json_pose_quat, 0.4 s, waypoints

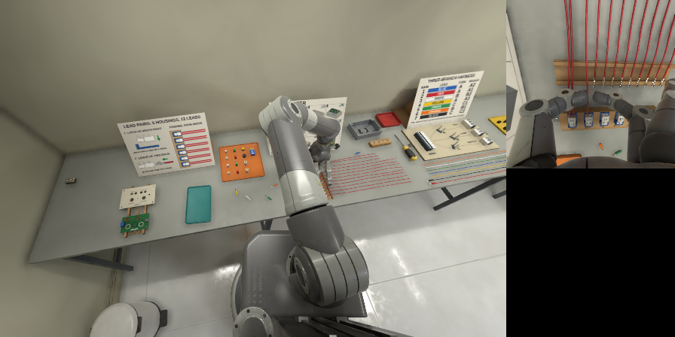R 604 -173 44, -9 -3 -100, -98 -19 10, 6, tips 0 -16 158, 30 124 157, 0 13 160, -30 124 157. Base. Camera 8 158 986, 53 0 -85, 1 -100 0
{"arm": {"position": [0.604, -0.173, 0.044], "rotation": [0.042, 0.770, -0.637, -0.025], "gripper": 0.006, "thumb": [0.000, -0.016, 0.158], "index": [0.030, 0.124, 0.157], "middle": [0.000, 0.013, 0.160], "ring": [-0.030, 0.124, 0.157]}, "base": [0.000, 0.000, 0.000]}

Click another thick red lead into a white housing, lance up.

{"arm": {"position": [0.606, -0.240, 0.030], "rotation": [0.058, 0.767, -0.638, -0.046], "index": [0.030, 0.125, 0.157]}}
